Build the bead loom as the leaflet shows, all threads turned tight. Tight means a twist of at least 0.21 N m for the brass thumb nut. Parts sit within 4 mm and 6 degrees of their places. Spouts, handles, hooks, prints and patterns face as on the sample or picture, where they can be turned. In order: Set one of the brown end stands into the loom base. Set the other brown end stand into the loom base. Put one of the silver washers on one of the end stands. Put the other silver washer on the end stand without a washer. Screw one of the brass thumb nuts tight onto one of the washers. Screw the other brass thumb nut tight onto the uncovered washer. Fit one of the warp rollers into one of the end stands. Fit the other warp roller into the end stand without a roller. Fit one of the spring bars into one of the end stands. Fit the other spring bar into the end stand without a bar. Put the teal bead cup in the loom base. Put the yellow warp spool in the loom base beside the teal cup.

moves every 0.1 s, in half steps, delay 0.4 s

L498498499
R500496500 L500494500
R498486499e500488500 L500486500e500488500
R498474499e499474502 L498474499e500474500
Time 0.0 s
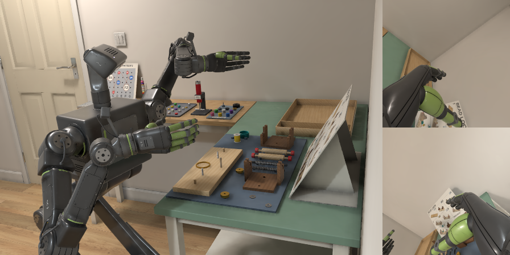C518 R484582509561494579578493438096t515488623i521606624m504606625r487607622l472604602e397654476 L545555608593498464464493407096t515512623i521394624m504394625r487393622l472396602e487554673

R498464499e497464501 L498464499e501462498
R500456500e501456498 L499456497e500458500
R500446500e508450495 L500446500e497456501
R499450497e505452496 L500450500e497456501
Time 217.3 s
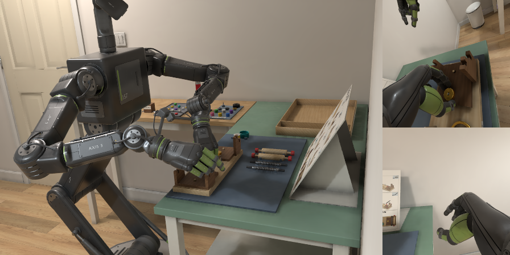C518 R508607485570569518556463426019t515523624i516571626m507544574r490540566l478539559e385596498 L500639553501600499487501599031t516476624i524430626m506430625r490459563l478460558e522580649

L539472590e513472590
L540480595502502501500e507470596
L539488592
L535494585500502500500
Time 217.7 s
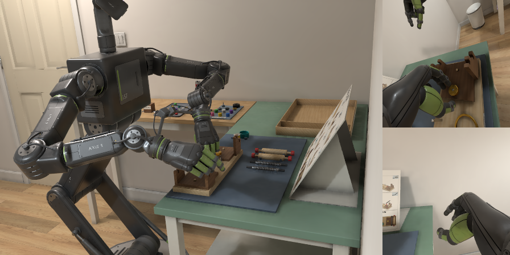C518 R508607485570569518556463426019t515523624i516571626m507544574r490540566l478539559e385596498 L502633558501600499487501599035t515478624i524428626m506428625r490459565l479460559e524577655

L527508563
L515522540502502501500
L506518518
hold
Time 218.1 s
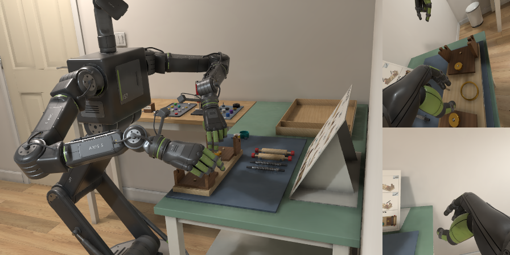C518 R508607485570569518556463426019t515523624i516571626m507544574r490540566l478539559e385597498 L511629577500600500488500599035t515478624i524428626m506428625r490460566l479461559e525572676

L499498502
hold
L499500502
L499510502498500499500
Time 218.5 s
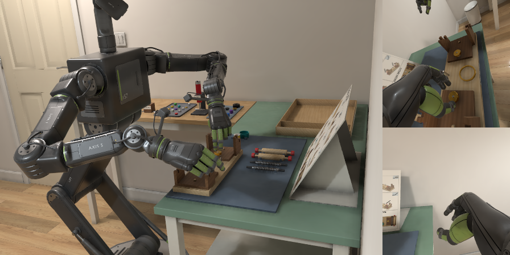C518 R508607485570569518556463426019t515523624i516571626m507544574r490540566l478539559e385596498 L515632587500600500489500599035t515478624i524428626m506428625r490460566l479461559e523572686

L500522500
L502528501
L501528503
L501516503
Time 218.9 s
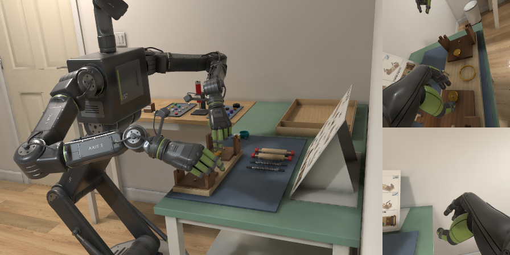C518 R508607485570569518556463426019t515523624i516571626m507544574r490540566l478539559e385596498 L515633587500600500489500599035t515478624i524428626m506428625r490460566l479461559e523572686

hold
hold
L498500503t500495500i500506500m500504500
hold
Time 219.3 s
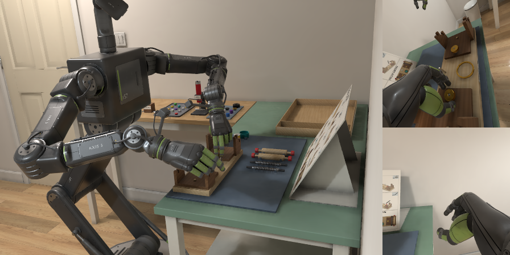C518 R508607485570569518556463426019t515523624i516571626m507544574r490540566l478539559e385596498 L515639586500600500489500599035t515478624i524428626m506428625r490460566l479461559e523576685

L498500503t500495500i499506500m500504500
Lt500500499i499506500m500505500
Lt500501500i500506500
Li500506500m500505500
Li500501499m500505500
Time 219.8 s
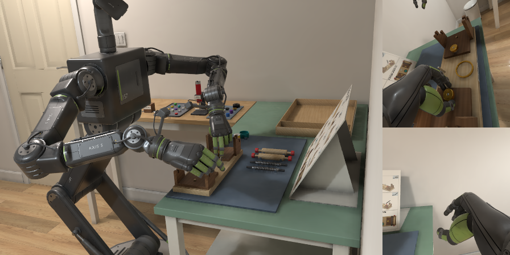C518 R508607485570569518556463426019t515523624i516571626m507544574r490540566l478539559e385596498 L515639587500600500490501599028t515475625i524433626m506432625r490460566l479461559e523576685

Lm500505500
Lt501493499i499505499m500502499
Lt502482496i499511498m500506497r500499498l500500498
Lt502481495i499511497r500500497
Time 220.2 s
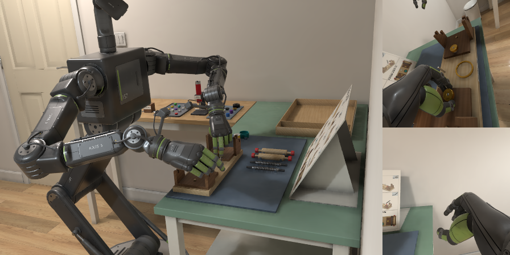C518 R508607485570569518556463426019t515523624i516571626m507544574r490540566l478539559e385596498 L515639586500600499490501599024t515477625i524438626m506437625r490460566l479461559e523576685

Lt502480494i498512496m499509496l501500497
Lt501479494r500500497
Li497512496r500500497l501500498
L499498502500502500500m500509496l500500498
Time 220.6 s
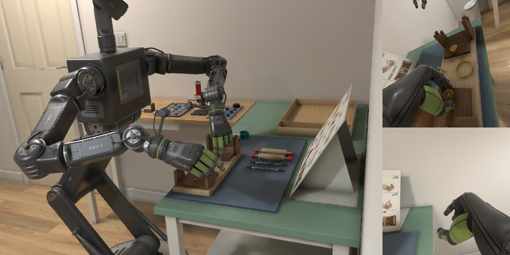C518 R508607485570569518556463426019t515523624i516571626m507544574r490540566l478539559e385596498 L515639586500600499490501599021t515474624i524439626m507438625r490460565l479460558e523576685

L501498503500514500500r500500497l500500498
L501498503500526500500
L501498503500532500500t501478493i498513495r500499497l500499498e505480491
L499498502500534500500t500475491i498515494m500511495l500499498
L499498502500534500500t500473490i497516494m499512495r500499498
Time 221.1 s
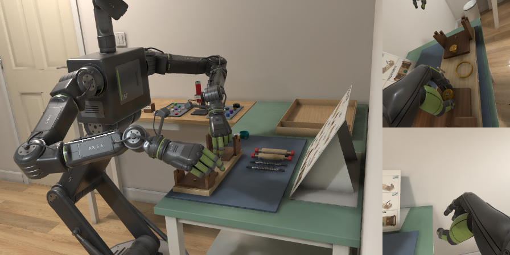C518 R508607485570569518556463426019t515523624i516571626m507544574r490540566l478539559e385596498 L515639586500600500491501600020t515474624i524440626m506438625r490460561l479460555e523576685

L499498502498532499500t499471490i497517494l500499498
L498498503498532499500t499472490r499499499
L498498503500534500500i497517493
L497498501500534500500
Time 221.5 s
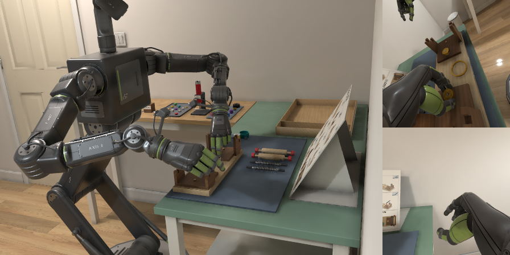C518 R508607485570569518556463426019t515523624i516571626m507544574r490540566l478539559e385597498 L515639587500600500515500599019t517473624i524440626m506439624r490459558l479459553e524573684

L497498501500534500500t495473490i496518493m501510495r500499499
L498496503498534499500
L498496503498534499500t492472490m501508496r500498499
L499498502500534500500e503502476
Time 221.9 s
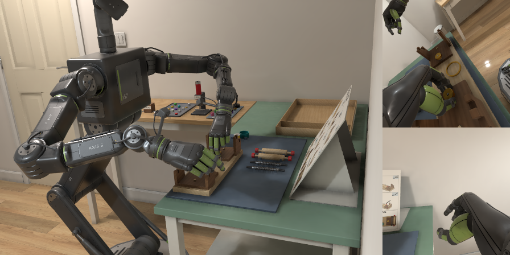C518 R508607485570569518556463426019t515523624i516571626m507544574r490540566l478539559e385596498 L515639587500600500538500593018t520472624i524439626m505440624r490459557l478459551e524574682

L499498502500534500500
L499496502500534500500t491472489
L499498502500530500500
L499498502500520500500
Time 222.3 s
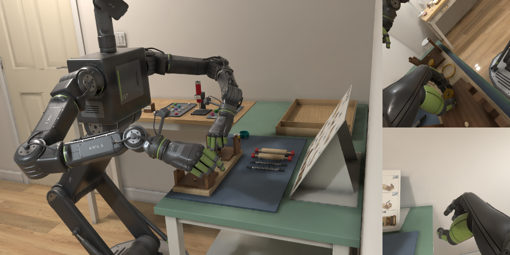C518 R508607485570569518556463426019t515523624i516571626m507544574r490540566l478539559e385596498 L515639587500600499559501581018t521473624i523439626m505440624r490457556l478459551e524577679

Lt490473489
hold
Lt489473489
Lt496480494i499514495m500506497
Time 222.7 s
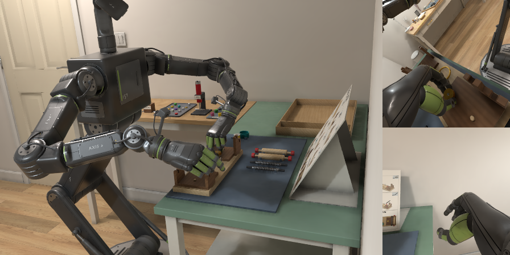C518 R508607485570569518556463426019t515523624i516571626m507544574r490540566l478539559e385596498 L515639587500600499575500566018t520473624i523439626m505440624r490457556l478459551e525578673

Lt497493498i500505498m500502499
Lt500501500i500499500m500499500
Lt499503500i499497500m500496500
Lt499505500i499495500m500494500
Lt496505500i499491499m501491501r500502503l500500503
Lt495503500i500494499r500501503l500501503
Lt496498500r500502506l501502506
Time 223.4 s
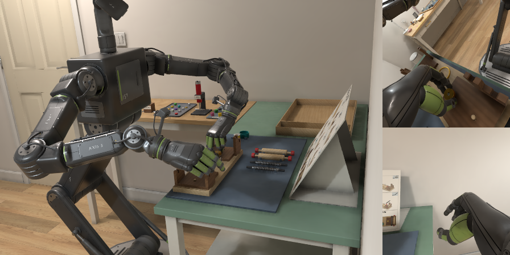C518 R508607485570569518556463426019t515523624i516571626m507544574r490540566l478539559e385597498 L515639586500600499576500565020t521474624i524438626m505440624r490457556l478459551e525578672

Li501500500r500501503l500501504
Lt499497500l500500503
Lr500500502l500500502
Li500501500
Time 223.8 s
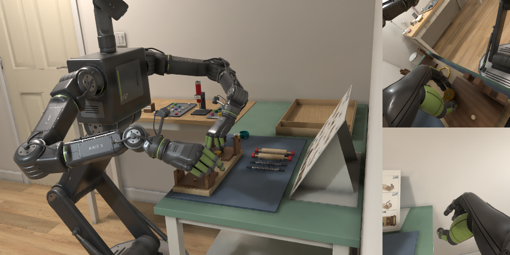C518 R508607485570569518556463426019t515523624i516571626m507544574r490540566l478539559e385597498 L515639586500600499577500564034t518479624i523430625m506432625r490458558l478459553e525578672

Lr500500502
L498496503r500500502l501500501
L500488504r500500502
L501480503r500500502
L499476502l500501501
L499476502r500501501
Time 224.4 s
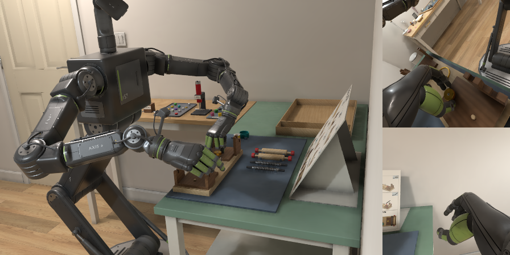C518 R508607485570569518556463426019t515523624i516571626m507544574r490540566l478539559e385597498 L515639586500600499577500564031t516477624i524430625m506430625r490459563l478460558e525578672

L499484502
hold
hold
hold
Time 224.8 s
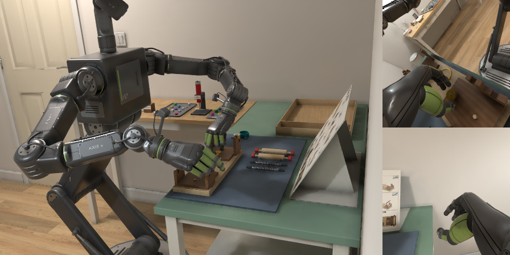C518 R508607485570569518556463426019t515523624i516571626m507544574r490540566l478539559e385597498 L515636587500600499577500564031t515476624i524431625m506430625r490459565l479461559e525576673

Lt499504501i499494502m500504498
Lt499514502i497483502m499517487
Lt500526501i495475501m499526467
Lt500530498i493474498m500520461
Lt500523497i494480496m501509468
Lm501501480
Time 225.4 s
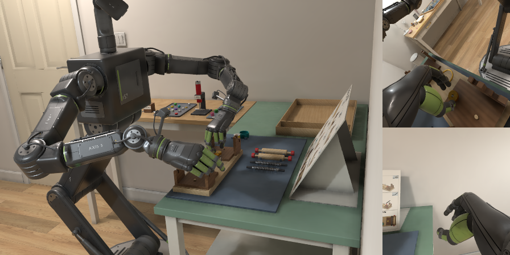C518 R508607485570569518556463426019t515523624i516571626m507544574r490540566l478539559e385597498 L515634586500600499577500564032t515477625i523429626m506431625r490460566l478461560e525576673

hold
Lm500500495
L500496504t501495501i500506500
L500484504t500484501i500512500
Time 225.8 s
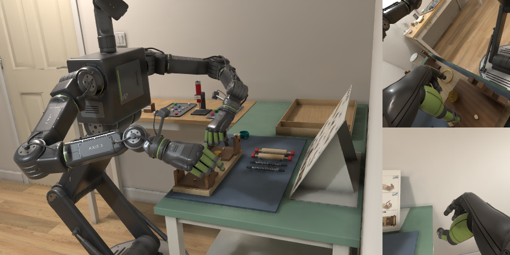C518 R508607485570569518556463426019t515523624i516571626m507544574r490540566l478539559e385597498 L515634586500600499577500564065t515507624i516399625m506456585r490460566l478461560e525576673

L499470502i500512500
L497452501499500497500t500488500i500512500e503474502
L498442503t500488500i500513500e504464505
L502442504498496496500t500486500i500513500
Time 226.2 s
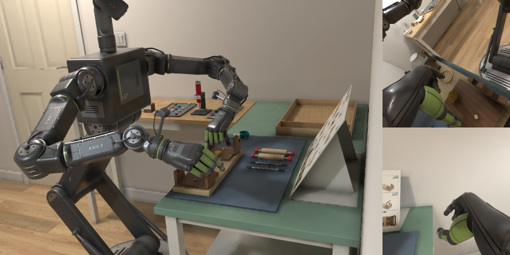C518 R508607485570569518556463426019t515523624i516571626m507544574r490540566l478539559e385597498 L515634587500600500577500564069t515511623i515398625m506456575r490460566l478461560e525575673

L510454504494490491500t500487500i500512500
L535476505491486488500t500490500i500510500
L558500505488484485500t500492500i500505500
L571514504486482484500t500499500i500504500
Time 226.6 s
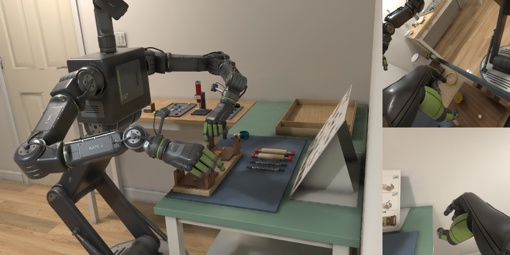C518 R508607485570569518556463426019t515523624i516571626m507544574r490540566l478539559e385596498 L515625587501600499577500564043t515494624i515415625m506456574r490460566l478461560e526570674

L573520503486482484500t500497500
L573522503487482483500i500503500e497506517
L569522503487482483500t501490498i501510498m500500498r500499498l501499498
L569522503487480483500t500497499i500503499m500500499r500499500l501500500
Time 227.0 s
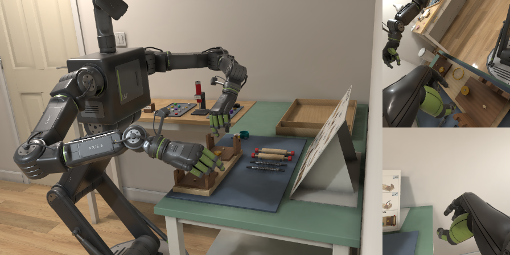C518 R508607485570569518556463426019t515523624i516571626m507544574r490540566l478539559e385596498 L522620587510599494570498571022t515479624i515428625m506456574r490460566l478461560e525567679

L571524504487480483500t500501500i499498500m500500501r500500501
L571526504487482483500m500500501l500500501
L567528501487484483500m500500501
L558528501488484485500
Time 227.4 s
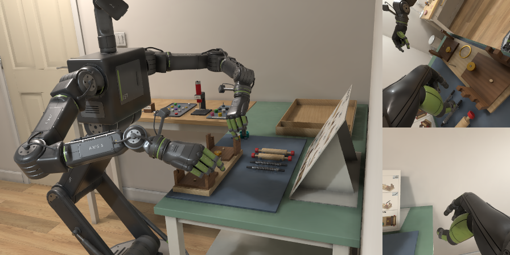C518 R508607485570569518556463426019t515523624i516571626m507544574r490540566l478539559e385597498 L539624587523596486559497580016t515476624i516432625m506456574r490460566l479461559e525570683

L546528502491486488500e497512501
L528526501494492491500
L514522499
L504514500
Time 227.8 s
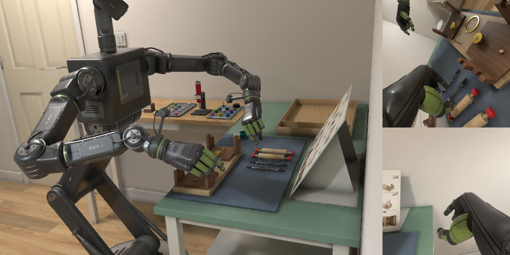C518 R508607485570569518556463426019t515523624i516571626m507544574r490540566l478539559e385597498 L555630587537591482547498588018t515476624i515431625m506456574r490460566l479461560e524574684

hold
hold
hold
L502516501500498500500
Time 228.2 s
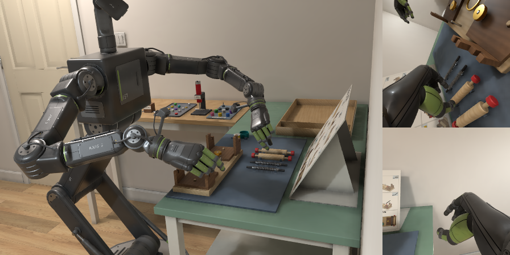C518 R508607485570569518556463426019t515523624i516571626m507544574r490540566l478539559e385597498 L563636587544588480541500591018t515476624i515430625m506456574r490460566l479461560e523577684

L504534498
L504544498
L506540499
L503524499
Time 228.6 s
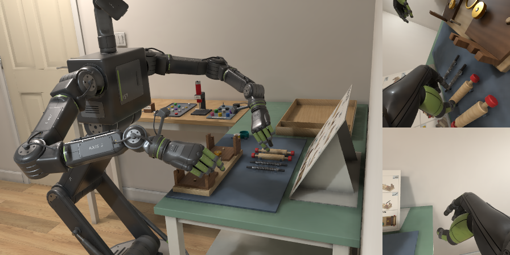C518 R508607485570569518556463426019t515523624i516571626m507544574r490540566l478539559e385596498 L563637586544588480541500591018t515476624i515430625m506456574r490460566l479461560e523578683

hold
hold
hold
Lt500495500i500504500
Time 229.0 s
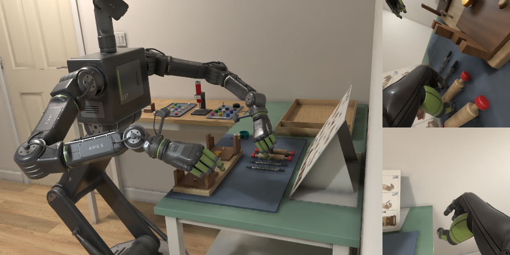C518 R508607485570569518556463426019t515523624i516571626m507544574r490540566l478539559e385597498 L564647586544588481541500591018t515476624i515430625m506456574r490460566l479461560e522583681

hold
Lt500495500i500504500
Lt500496500i500504500
Lt500496500i500504500
Lt500501500i500504500
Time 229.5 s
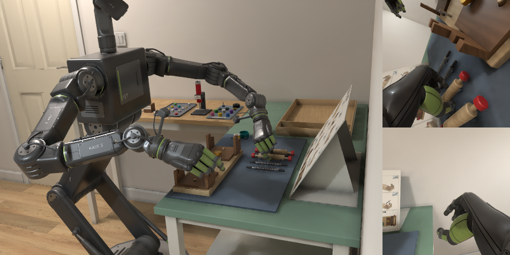C518 R508607485570569518556463426019t515523624i516571626m507544574r490540566l478539559e385597498 L564647586544588481541500591015t515474624i515432625m506456574r490460566l479461560e522583680

Li500505500
Lt500496499i500503499r500500499
Lt501490498i501506498m500500497r500500497l500500498
Lt501485496i501508497
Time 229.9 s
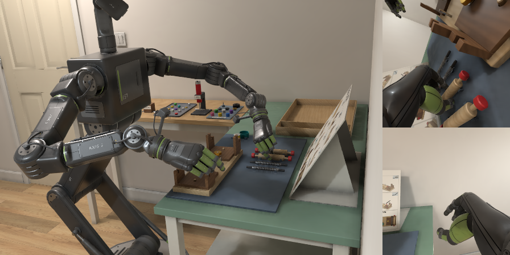C518 R508607485570569518556463426019t515523624i516571626m507544574r490540566l478539559e385596498 L564647586544588481541500591009t515471625i515436625m506456574r490460566l479461560e522583680

Lt501487497m500500497r500500497l501500497
Li502510497m500500497r500500497
Lm500500497r500500497l501499497
Lm500500497r500500497
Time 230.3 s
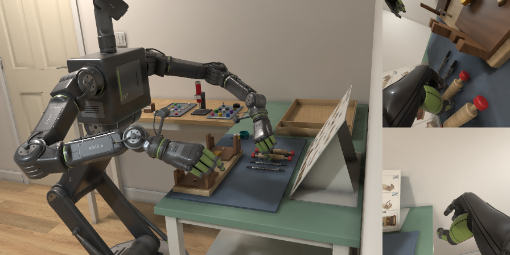C518 R508607485570569518556463426019t515523624i516571626m507544574r490540566l478539559e385597498 L564647586544588481541500591008t515470624i515438625m506456573r490460565l479461559e522583680

Lm500500497r500500497l500500498
L499488502m500500497l500500498
L499468502m500500497r500499497l500500498
L499442502e506466509
L498418503m500500497l500499498e508456510
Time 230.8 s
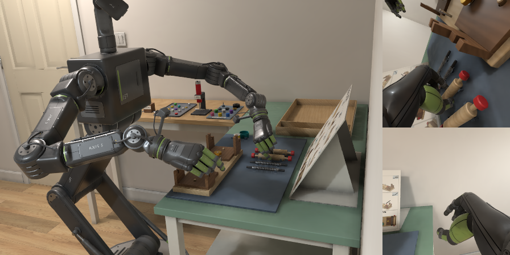C518 R508607485570569518556463426019t515523624i516571626m507544574r490540566l478539559e385597498 L564647586544588481541500591008t515469624i516438625m506456569r490460561l479460555e522583680

L492406505e505454515
L482404510m500499498r499499499e504452521
L461422521e498458534
L433452536e489470552
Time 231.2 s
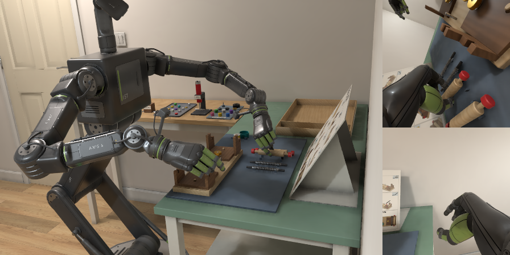C518 R508607485570569518556463426019t515523624i516571626m507544574r490540566l478539559e385596498 L564640585544588481541500591007t515469624i516437625m506456566r490459558l479460553e523580682

L414476544r500498499l500499499e482476564
L405492547
L406496546
L406502546
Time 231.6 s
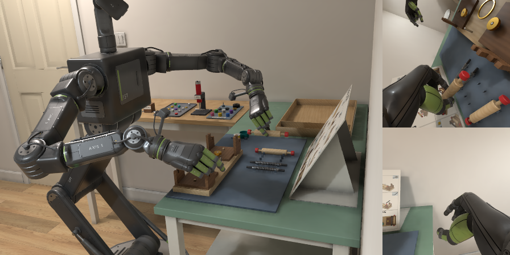C518 R508607485570569518556463426019t515523624i516571626m507544574r490540566l478539559e385596498 L558620588544588481541500591008t515469624i516437625m507455563r490458557l478459551e523568691

L410512543
L418528541
L439538530
L467544515
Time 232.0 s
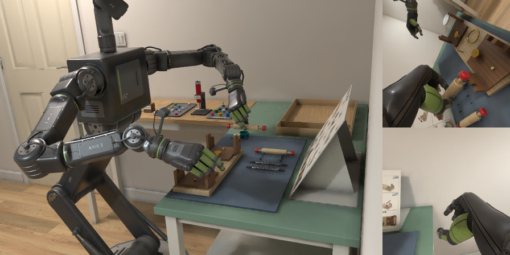C518 R508607485570569518556463426019t515523624i516571626m507544574r490540566l478539559e385596498 L541618597544587480541500591008t515469624i516437625m507455563r490457556l478458550e519566701

L490534505
L497516501
L499502502
hold
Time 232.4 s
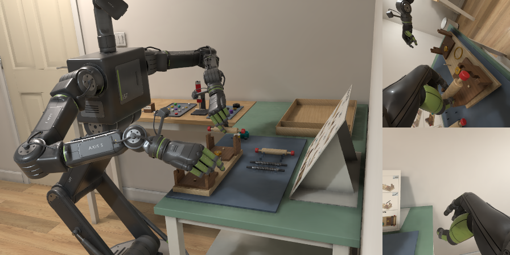C518 R508607485570569518556463426019t515523624i516571626m507544574r490540566l478539559e385596498 L524624605544588480541500591008t515469624i516437625m507455563r490457556l478458550e513569710

hold
L499500502
L502504501
L502508501498498499500
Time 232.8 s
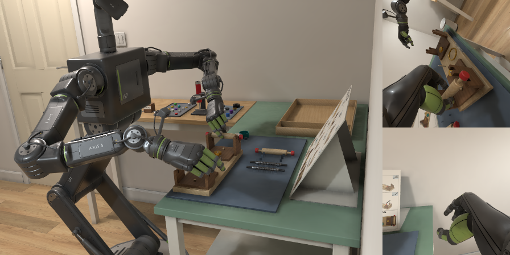C518 R508607485570569518556463426019t515523624i516571626m507544574r490540566l478539559e385596498 L523629605544588480541500591008t515469624i516437625m507455563r490457556l478458550e513571710

L502508501
L499508502
L499508502
L499508502t502489497
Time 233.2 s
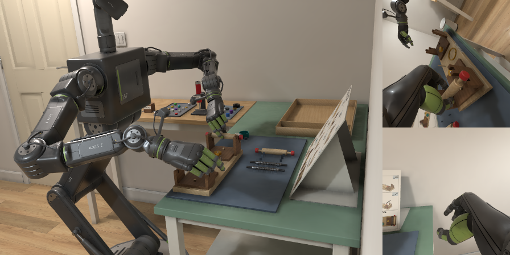C518 R508607485570569518556463426019t515523624i516571626m507544574r490540566l478539559e385596498 L523629605544588480541500591008t515469624i516437625m507455563r490457556l478458550e513572710

L499508502
L497508501
L497508501
L499506502
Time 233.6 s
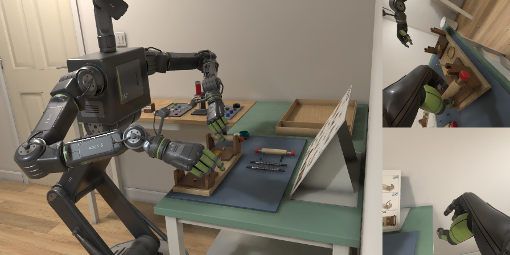C518 R508607485570569518556463426019t515523624i516571626m507544574r490540566l478539559e385596498 L523631605544587480540500592008t515469624i516437625m507455563r490457556l478458550e513573710

hold
hold
Lt501494499i500505499
Lt501500500i500501500
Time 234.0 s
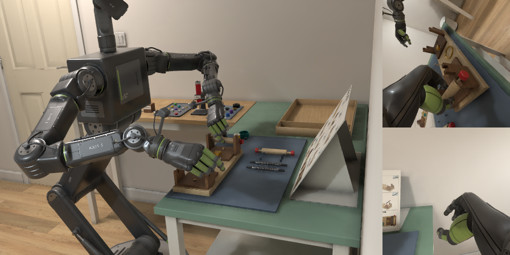C518 R508607485570569518556463426019t515523624i516571626m507544574r490540566l478539559e385596498 L523634605544587480540500592008t516469624i516438625m507455563r490457556l478458550e513574710

Lt500502500i500498500
Lt500504500i500496500
Lt500504500i500496500
hold
Lt500502500i500498500m500501505r500502504l500502504
Lm500500506r500501503l500501503
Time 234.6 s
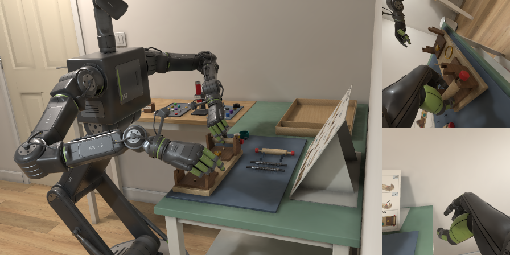C518 R508607485570569518556463426019t515523624i516571626m507544574r490540566l478539559e385596498 L523634605544588480540500592011t516471625i516436625m507455563r490457556l478458550e513574710

Lm500500506r500502507l501502506
Lm500501506r500501504l501501502
Li499500500r500500504l501502503
Lm500501504r500500502l501501503
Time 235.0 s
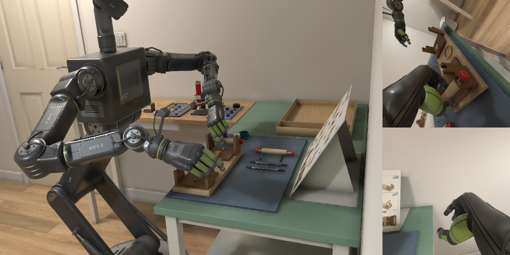C518 R508607485570569518556463426019t515523624i516571626m507544574r490540566l478539559e385596498 L523634605544588480540500592016t516475625i516432625m507456565r490458558l478459552e513574710

Lr500500502
Lr500500502
Lr500500502l500500501
L496486502t499501500i500499500r500501501
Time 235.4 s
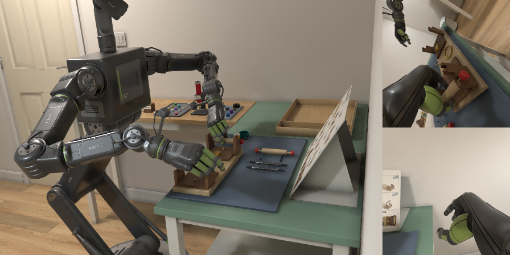C518 R508607485570569518556463426019t515523624i516571626m507544574r490540566l478539559e385596498 L523634605544588480540500592016t516475624i515431626m507457573r490459563l479461557e513574710

L493466503r500501501
L494440506l500499501e500464507
L497414505t500501500e500454507
L522424499
L562466491502502501500
